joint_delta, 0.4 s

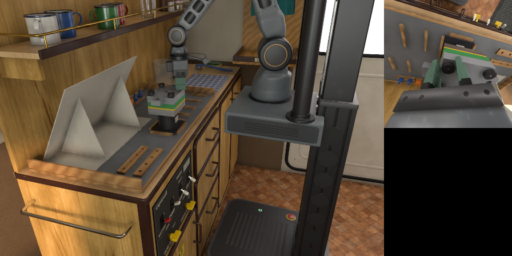R joints -14 12 129 1 39 165, 389 84 974, 0 1 -100, -47 88 1, 32. Torso joints 537. Base. Camera -80 1121 1341, 34 -83 -44, -93 -37 -2

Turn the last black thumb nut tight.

R502504495507508023500 B500500500
